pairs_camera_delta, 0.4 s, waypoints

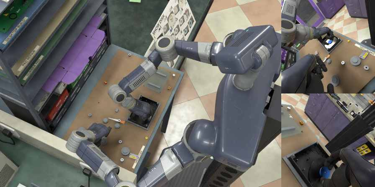R 6 101 1590, -2 49 87, 99 10 -3, 27, tips 16 25 125, 24 68 126, 6 66 126, -10 41 66, -22 39 59. L -171 212 1448, -2 48 87, -58 71 -41, 21, tips 17 -21 107, 17 -72 108, 6 -44 74, -10 -41 66, -22 -39 59. Base. Camera 2359, 3 -48 -88

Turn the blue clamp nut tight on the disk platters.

R: position x=+0 y=+2 z=+5 rotation rx=+0.3 ry=+0.4 rz=+1.1 grip=-20 thumb thumb_x=+0 thumb_y=+18 thumb_z=-5 index index_x=-1 index_y=-10 index_z=-2 middle middle_x=+0 middle_y=-9 middle_z=-3 ring ring_x=+0 ring_y=+0 ring_z=-3 little little_x=+1 little_y=+0 little_z=-2 | L: position x=+0 y=+0 z=+0 grip=+1 thumb thumb_x=+0 thumb_y=-1 thumb_z=+0 index index_x=+0 index_y=+0 index_z=+0 middle middle_x=+0 middle_y=+0 middle_z=+0 ring ring_x=+0 ring_y=+0 ring_z=+0 little little_x=+0 little_y=+0 little_z=+0 | base forward=+0 left=+0 turn_left=+0.0
